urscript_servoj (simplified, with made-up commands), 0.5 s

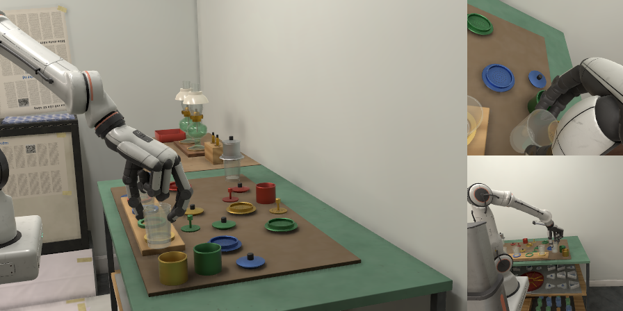R joints 44 -10 129 16 32 -45, 459 -289 911, 0 -1 -100, 90 -43 1, 51, tips 22 29 177, 34 101 178, 9 101 178, -14 58 83, -30 58 75. Torso joints 379. Base. Camera 307 -1441 1270, 26 94 -21, 96 -28 -3
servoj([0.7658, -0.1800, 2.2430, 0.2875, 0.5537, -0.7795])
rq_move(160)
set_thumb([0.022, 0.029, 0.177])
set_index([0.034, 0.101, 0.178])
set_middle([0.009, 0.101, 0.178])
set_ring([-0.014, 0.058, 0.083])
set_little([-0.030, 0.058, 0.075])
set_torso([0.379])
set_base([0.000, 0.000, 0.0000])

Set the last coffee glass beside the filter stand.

servoj([0.6592, -0.2744, 2.1242, 0.2184, 0.8664, -0.9761])
rq_move(188)
set_thumb([0.022, 0.039, 0.175])
set_index([0.033, 0.096, 0.177])
set_middle([0.009, 0.096, 0.177])
set_ring([-0.015, 0.061, 0.079])
set_little([-0.030, 0.059, 0.073])
